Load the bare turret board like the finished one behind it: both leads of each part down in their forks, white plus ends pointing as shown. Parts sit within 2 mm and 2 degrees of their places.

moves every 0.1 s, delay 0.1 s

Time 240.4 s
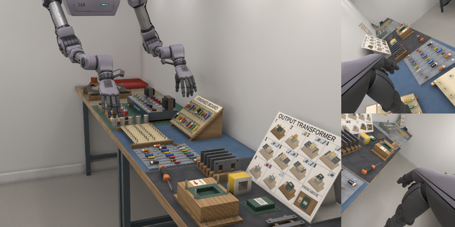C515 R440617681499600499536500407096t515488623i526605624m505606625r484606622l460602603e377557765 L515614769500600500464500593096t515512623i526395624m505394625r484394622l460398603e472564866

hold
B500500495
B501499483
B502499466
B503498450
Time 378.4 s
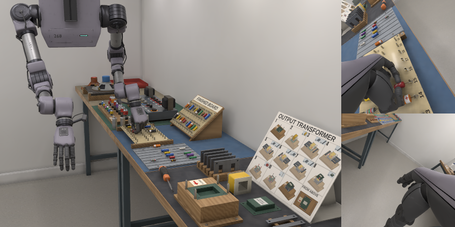C515 R404653627499600499524500403096t515488623i526605624m505606625r484606622l460602603e352593718 L454671775486596522447474581001t515466609i522444609m505455563r488457556l472459551e421577849

Lt500502500i500497500
Lt500503500i500495501
Lt500502500
Li500496501
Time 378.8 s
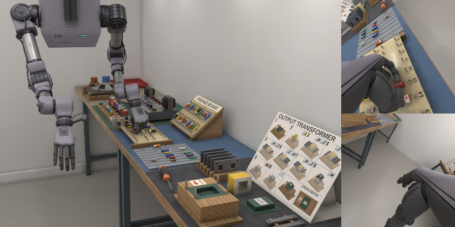C515 R404653627499600500524500403096t515488623i526605624m505606625r484606622l460602603e352593718 L454671775486596522447474581004t515468608i522442609m505455563r488457556l472459551e421577849

Li500496501
L500499500
L500495500
L500489499
L501483499i500501500m500501504r500502504l500502503
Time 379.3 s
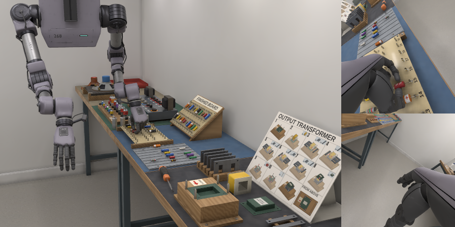C515 R404653627499600499524500403096t515488623i526605624m505606625r484606622l460602603e352593718 L454670775486596522447474581007t515469609i522438610m505455563r488457556l472459551e421577849

L503483493m500500506r500501505l500501504
L507488482499500499500m500500506r500501505l500501504
L511493469498500498500m500500506r500501505l500501505
L513497462497500498500m500501505r500501505
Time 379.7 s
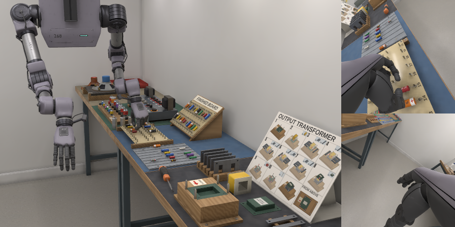C515 R404653627499600500524500403096t515488623i526605624m505606625r484606622l460602603e352593718 L456664772486597522447474581007t515469609i522439610m505456568r488458560l473461555e422576850

L515499457496500498500m500501504r500501504l500501503
L517500453496500497500l500501502
L518500452496500497500m500500501
L518500451496499498500
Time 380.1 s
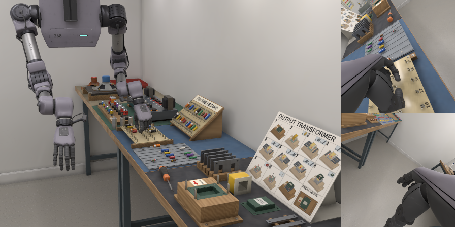C515 R404653627499600499524500403096t515488623i526605624m505606625r484606622l460602603e352593718 L462664755489598517446480582006t515469609i522439610m505457574r489460565l473462559e426587839

L518500451496499498500
L518500450496500497500
L517500450496500497500
L517500451496500497500
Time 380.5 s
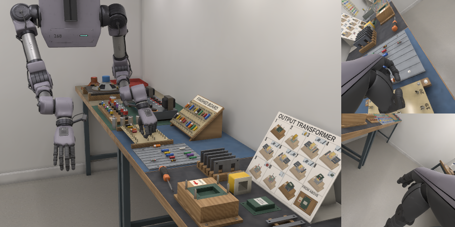C515 R404653627499600499524500403096t515488623i526605624m505606625r484606622l460602603e352593718 L469664737492599512445485582006t515469609i522439610m505457574r489460566l473463560e432598824

L518500451496499497500
L518499452496499497500
L517499452496500498500
L516500454496500498500
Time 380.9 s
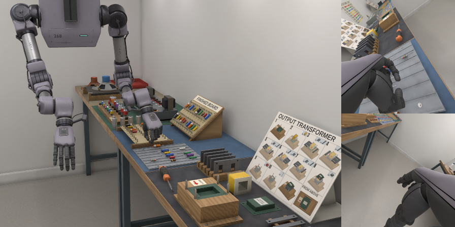C515 R404653627499600499524500403096t515488623i526605624m505606625r484606622l460602603e352593718 L478664714496600506444493583006t515469609i522439610m505457574r489460566l473463560e436605806

L515502458497500498500
L513504464497500498500
L510506474497500498500
L506507484
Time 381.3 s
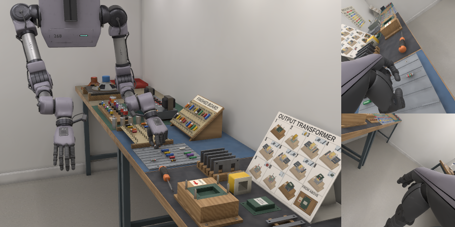C515 R404653627499600499524500403096t515488623i526605624m505606625r484606622l460602603e352593718 L484664696498600502444497583006t515469609i522439610m505457574r489460566l473463560e440607790

L503506492
L501503496
hold
hold
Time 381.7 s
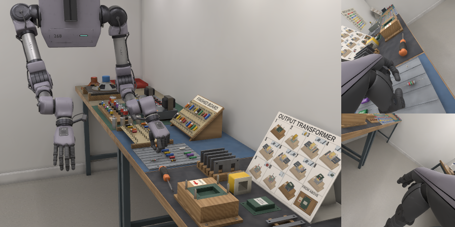C515 R404653627499600499524500403096t515488623i526605624m505606625r484606622l460602603e352593718 L486667692500600500444499583006t515469609i522439610m505457574r489460566l473463560e441607786

L498503498t501498500i500501500
L497506495t501498499i500502499
L494509492499501499500t501499500i500501500
L493511490499502499500t500499499i500502499
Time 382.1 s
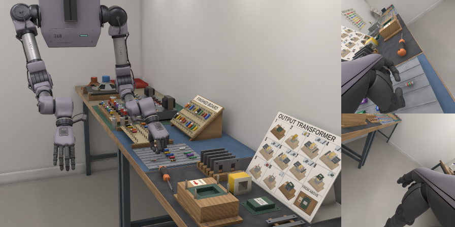C515 R404653627499600499524500403096t515488623i526605624m505606625r484606622l460602603e352593718 L485668690500600500444500583004t516468608i522440609m505457574r489460566l473463560e440607785

L494512491t500496499i500504499m500500498r500500498l500500498
L496512494500501500500t500499500i500500501m500499500r500500501l500499500
L498512497t500501501i500498501m500500501l500500501
L499511499t500502501m500500501l500500501
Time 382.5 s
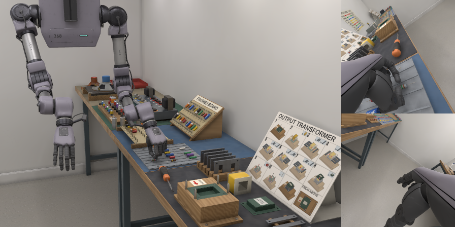C515 R404653627499600499524500403096t515488623i526605624m505606625r484606622l460602603e352593718 L483672687500600500446501584001t516465607i522442609m505456573r489460565l473462559e438607781

L500508500i500499500
L500506500
hold
hold
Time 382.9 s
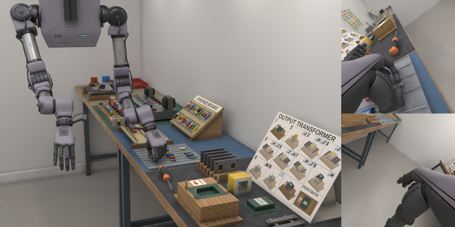C515 R404653627499600499524500403096t515488623i526605624m505606625r484606622l460602603e352593718 L483676687500600500446501584004t516467608i522440609m505456574r489460566l473462560e438607779

hold
Lt500496500i500503500
Lt500495500i500505500
hold
Lt500496500i500505500
Lt500501500i500501500
